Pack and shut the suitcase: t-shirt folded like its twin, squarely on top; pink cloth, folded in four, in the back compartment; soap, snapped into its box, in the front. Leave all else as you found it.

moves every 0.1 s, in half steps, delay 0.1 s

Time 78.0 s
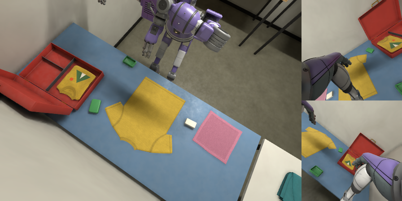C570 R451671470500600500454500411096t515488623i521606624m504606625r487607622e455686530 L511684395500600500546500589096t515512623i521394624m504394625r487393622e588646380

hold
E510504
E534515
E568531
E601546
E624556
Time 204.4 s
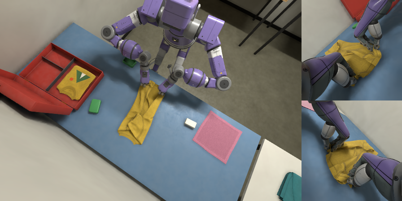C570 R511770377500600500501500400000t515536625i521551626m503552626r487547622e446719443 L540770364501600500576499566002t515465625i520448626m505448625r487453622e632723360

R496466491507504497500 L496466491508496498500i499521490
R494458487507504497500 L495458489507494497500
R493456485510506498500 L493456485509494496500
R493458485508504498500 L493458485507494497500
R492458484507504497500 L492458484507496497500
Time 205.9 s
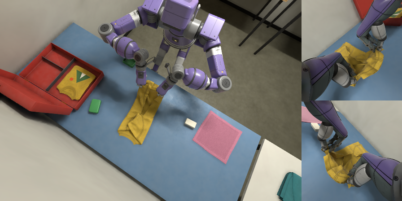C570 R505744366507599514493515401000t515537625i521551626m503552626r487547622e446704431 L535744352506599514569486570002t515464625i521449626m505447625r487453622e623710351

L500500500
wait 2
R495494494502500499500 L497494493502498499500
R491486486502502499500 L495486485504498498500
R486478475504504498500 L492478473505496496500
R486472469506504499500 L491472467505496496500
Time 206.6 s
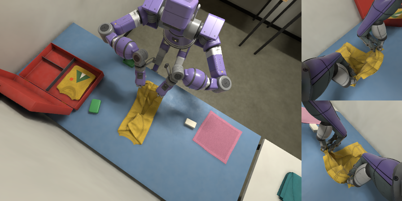C570 R504742364507599515492516402000t515537625i521551626m503552626r487547622e446703431 L534742350507598516569484571002t515464625i521449626m505447625r487453622e622709351

R485470467506504499500 L489470466505496496500
R483468468506504499500 L489468466505494497500t504467485
R483470468505504497500t504534484 L490470465505494496500
R483470468504506498500 L490470465505496496500
R486476474504504500500 L491474471503496497500
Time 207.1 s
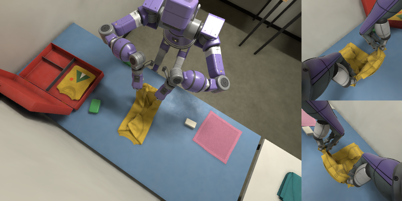C570 R500734355509597520489521403000t515537625i521551626m503552626r487547622e449699425 L532734341509597521565478573002t515464625i521449626m505447625r487453622e616704349

R489482481 L493482479
R495488489502502499500 L497490488502498499500
R498496496500502500500
hold
hold
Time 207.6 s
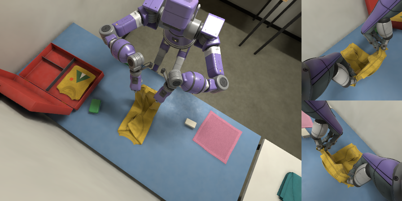C570 R498731352510597522487523404000t515537625i521551626m503552626r487547622e450697422 L531731337510597523563476574001t515464625i521449626m505447625r487453622e613702348

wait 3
B501500500
B509500500
B523500500
R497502495 B539500501
B552500501
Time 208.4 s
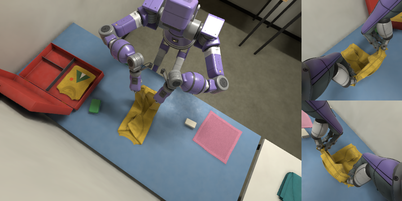C570 R497731350509597521487523403000t515537625i521551626m503552626r487547622e449697419 L530730335510597522563477574001t515464625i521449626m505447625r487453622e612702345

B558500501
B558500501
B550500501
B539501501
B523501500
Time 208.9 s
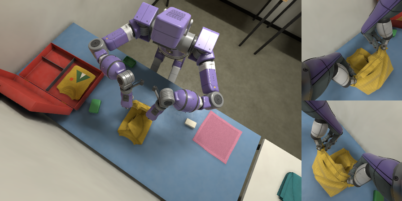C570 R486731323510597522487523404000t515537625i521551626m503552626r487547622e437697394 L518731309510597523563476574001t515464625i521449626m505447625r487453622e601702320

R502496505
hold
L501496506
hold
hold
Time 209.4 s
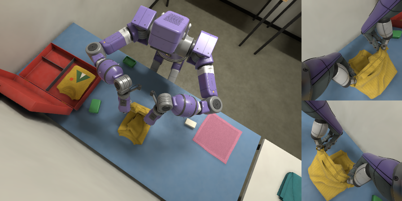C570 R484731319510597522487523404000t515537625i521551626m503552626r487547622e435697388 L516731304510597523563476574001t515464625i521449626m505447625r487453622e599702315

hold
hold
hold
hold
hold
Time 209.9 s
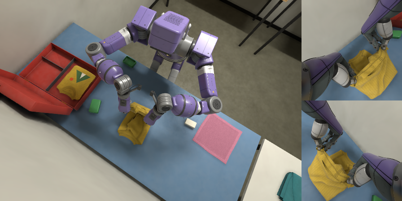C570 R484731318510597522487523404000t515537625i521551626m503552626r487547622e435697388 L516731304510597523563476574001t515464625i521449626m505447625r487453622e598702315

R498504495502500499500 L498504495502500499500
R495508489504500498500 L495508489504500498500
R491514480505502498500 L491514480505500498500
R488518475507502497500 L488520475505498498500
R486526469509502496500 L486526469506498495500
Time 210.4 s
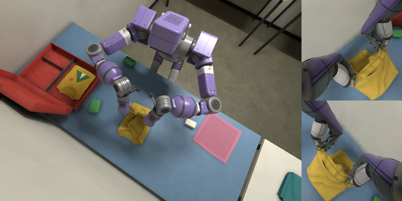C570 R483733316511597524487525404000t515537625i521551626m503552626r487547622e436697387 L515732302511596525563474573001t515464625i521449626m505447625r487453622e597702314

R485530467510502498500 L485530467508498494500
R485532467510504498500 L484532465511498495500
R485532467509504496500 L485532467511498495500
R487532471511502495500 L487532471509498496500
R488534473511502495500 L488534473509500496500
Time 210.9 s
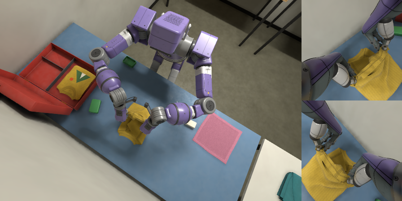C570 R479740309515594532485534407000t515537625i521551626m503552626r487547622e441700382 L511740294515593533560465572001t515464625i521449626m505447625r487453622e590704314

R488536475509502496500 L488536475507500497500
R488538475507500497500 L488538475506500495500
R489538476508500499500 L489538476508500494500
R490540478510500498500 L490540478509500496500
R491542480509500496500 L491542480507500497500
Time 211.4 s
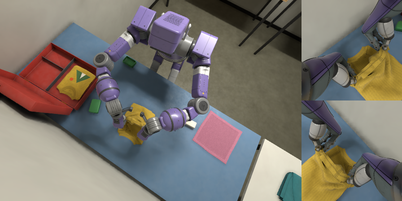C570 R476749302518590540486543411000t515537625i521551626m503552626r487547622e447703376 L508749288519589540558457569001t515464625i521449626m505447625r487453622e582706315

R492542482507500497500 L492542482507500497500
R493538484505500498500 L493538485507500497500
R494534487505500498500 L494534487505500498500
R496526491505500498500 L496526491504500498500
R499520494 L497520493504500498500
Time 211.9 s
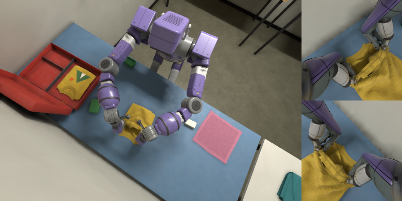C570 R474759298521586547488550414000t515537625i521551626m503552625r487547622e454706370 L507759283521586547557450566001t515464625i521449626m505447625r487453622e573709317

hold
R500504500
hold
hold
hold
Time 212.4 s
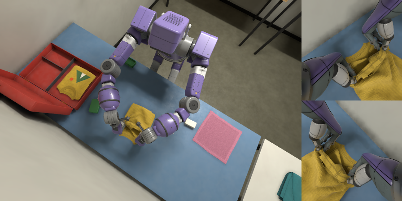C570 R474762297522585548488551415000t515537625i521551626m503552625r487547622e456707369 L506762283522585548556449565001t515464625i521449626m505447625r487453622e571709317

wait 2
R498504495505500498500r500501500 L498506496504498498500i498519491
R495508489509500496500t503525490i498489495m501495497r500505500 L497510493505498498500t503476490i498512494m499504497r500496500
R495508485507500497500t501506497i499503499m501506499r499514502 L495510489507500497500t501494497i500495500m499495500r500489501
R494508483505500498500t500493499i500511500m500513500r500515500 L494506487505500498500t501506500i501486501m499488501r500485501
R492506482t501490500i501513499m500513500r501510499 L493504484t501509500i501487499m500488500r501490500
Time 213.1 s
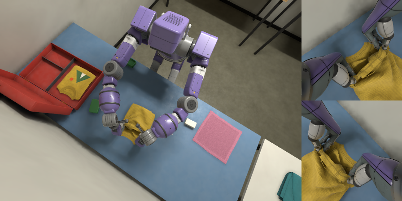C570 R473763296523582551489555417000t514537625i520552626m504553625r487552622e461706365 L506763281523583551555446563002t514463624i520446626m504446625r487449622e567709318

R492504482t500488500i501514499m500510500r501508499 L491504480t500512501i501489499m500491500r500492499
R490502478496500502500t500495500i500507500m500503500 L490504478496500502500t500506501i500496499m500497500r500495499
R489502476491500504500t500499500i500502500 L487502477490500502500t500501500i500499500
R488500475488500508500 L488500475486500504500t500499500i500502500
R487498475484500509500 L488498475484500507500
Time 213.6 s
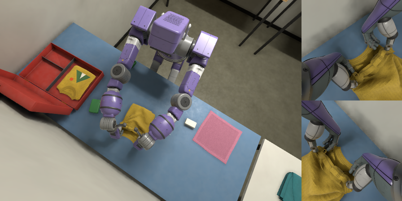C570 R471764290524583550489554416024t515527624i521567625m504566625r488566622e472703359 L503764276522584550555447564025t515473625i521433625m504434625r488435621e558705321

R489496476480500509500 L488496475480500509500
R490496478478500510500 L489494476478500510500
R491488480475500512500e443506530 L492488477476500511500
R491480484475500512500 L498480481475500512500e558504482
R492468493475502512500 L505468487473502512500
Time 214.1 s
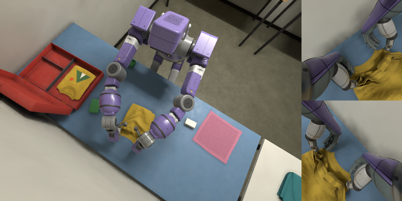C570 R468763284515592535485537408023t515528624i521566625m504566625r488566622e464704364 L500763269516592535559463572023t515472624i521435625m504434625r488434621e563707319

R497460499475504512500 L512458492474504514500
R501452511475506512500 L526450499475506513500
R505448520476508511500 L539446504479508512500
R510450531480512509500 L557444509481512511500
R515454537482514508500 L571446516483514510500
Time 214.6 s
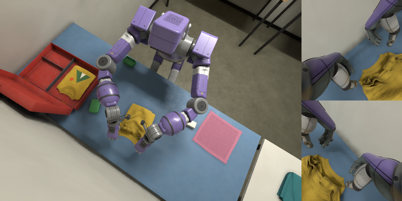C570 R467753284506599513478514403023t515528624i521566625m504566625r488566622e449703374 L505752267506599512564487575023t515472624i521435625m504434625r488434621e584707315

R517462543486516508500e465484534 L584454521486516508500
R521468546488518508500 L591462522490516507500e610486516
R521476546493518503500 L591474520494514505500
R518482540498514501500 L579482519498510501500
R513488529502510499500 L562490516502506499500
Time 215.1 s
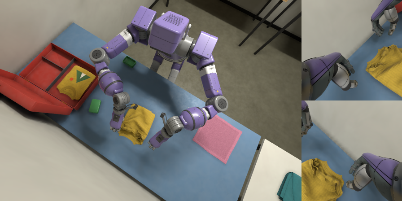C570 R471743294500600500464500407023t515528624i521566625m504566625r488566622e440700382 L525741271499600499574501568023t515472624i521435625m504434625r488434621e611705318

R509494520502506499500 L544494511
R505498511 L522498505
R502500505500502500500
R500500500 L500500500
hold
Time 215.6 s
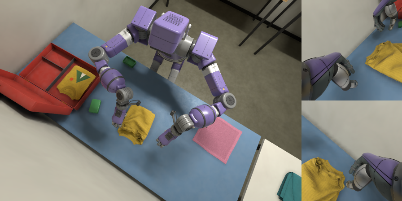C570 R473741299500600500459500409023t515528624i521566625m504566625r488566622e439700384 L535740274499600500575500566023t515472624i521435625m504434625r488434621e621704321

Rt500497500i500503500m500503500r500504500 Lt500503500i500497500m500497500r500496500
R504500500500502500500t500491500i500508500m500509500r500509500 L505500502t500509500i500491500m500492500r500491500
R507500501500504500500t500486500i500514500m500514500r500514500 L511498506t500510500i500489500m500490500r500489500
R512502501500506500500t500483500i500517500m500517500r500516500 L519498509
R516502501500508500500t500482500i500518500m500518500r500518500 L524498513
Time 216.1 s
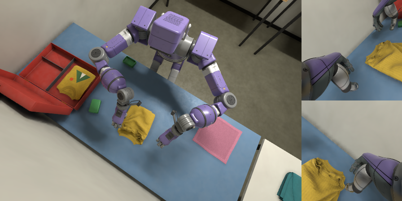C570 R474741299500600500457500410044t515518624i521576625m504576625r488577622e440700383 L537739274500600500575500566040t515480624i521426625m504426625r487425621e622704322

R520504504500512500500t500481500i500518500m500518500r500518500 L529498515
R522504505500514500500t500483500i500517500m500518500r500517500 L534498517
R524504504501516502500t500484499i500512500m500516500r500515499 L540498519
R526506504501518502500m500510500 L543496522500502500500
R527508505500520500500i500504499 L543496522
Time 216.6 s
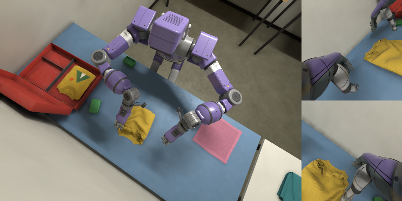C570 R479742300500600500446500416096t515491624i521603625m504604626r487604622e443701379 L545739279500600500575500566044t515482624i521423625m504424625r487423621e629702326

R525510506500520500500r500502500 L539498522
R524510504502518499500e521500479 L537500523
R524510504502518499500 L536500521
R524510504500520500500 L534498522
R522512505500522500500 L531498521
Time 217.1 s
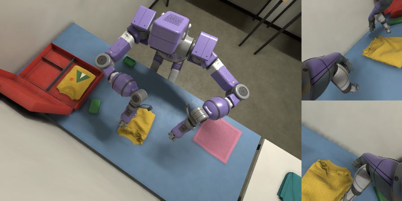C570 R486745301500600500433500426096t515488623i521606624m504606626r487607621e448702374 L555738284500600500576500565044t515482624i521423625m504424625r487423621e639700333

R520512504500522500500 L530500522
R520512504500522500500 L528502522
R521514503501522502500 L528502522
R521516503501522502500 L527502521499500498500
R520518504500522500500e527498481 L525504522
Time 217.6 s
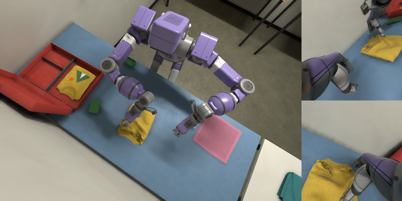C570 R491748302500600500419500441096t515488623i521606624m504606626r487607621e455705369 L563738290500600500576500565044t515482624i521423625m504424625r487423621e647697340

R520518504500522500500e521488484 L523504521
R517518503500520500500e521488484 L523504521
R517522503500518500500e522496486 L522504519
R513524505500516500500e519500489 L521502517
R511526504500514500500e517502490 L516502517
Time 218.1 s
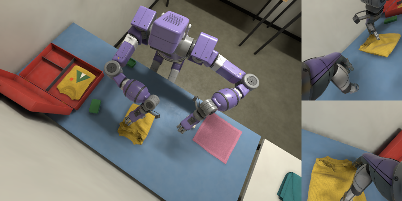C570 R496753303500600500410500456096t515488623i521606624m504606626r487607621e461704365 L568739295500600499576500565044t515482624i521423625m504424625r487423621e652694346

R508528503502510499500e516502491 L513502514
R507530501500508500500e511502495 L511500510
R504528500500506500500e509500496 L510500507
R503528501e505502498 L507500506
R501522502500502500500e504504498 L504500505
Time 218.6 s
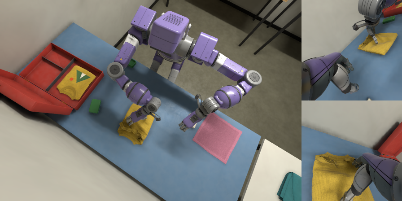C570 R497761304500600500407500464096t515488623i521606624m504606626r487607621e465704363 L572740298500600499576500565044t515482624i521423625m504424625r487423621e655691350

R500516500500502500500 L502498504
R500510500
hold
R500500500
hold
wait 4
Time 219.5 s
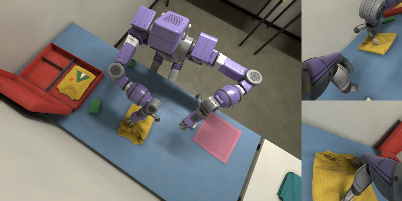C570 R497763304500600501407500464096t515488623i521606624m504606626r487607621e466705363 L572739299500600499576500565044t515482624i521423625m504424625r487423621e655691351

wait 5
R500504500
R500508500
R500512500
R500512500
R500514500
R500514500
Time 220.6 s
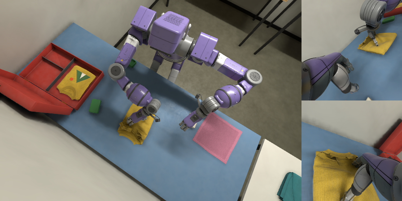C570 R497766304500600500407500464096t515488623i521606624m504606626r487607621e466706363 L572739299500600499576500565044t515482624i521423625m504424625r487423621e655691351

R500514500
R500512500
R500512500
R500512500
R500514500
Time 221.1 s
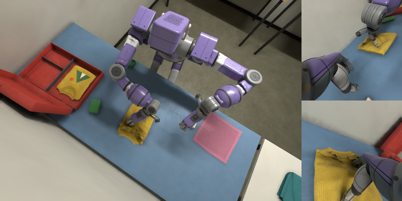C570 R497769304500600500407500464096t515488623i521606624m504606626r487607621e466708363 L572739299500600499576500565044t515482624i521423625m504424625r487423621e655691351

R500498500
hold
hold
Ri500499500
hold
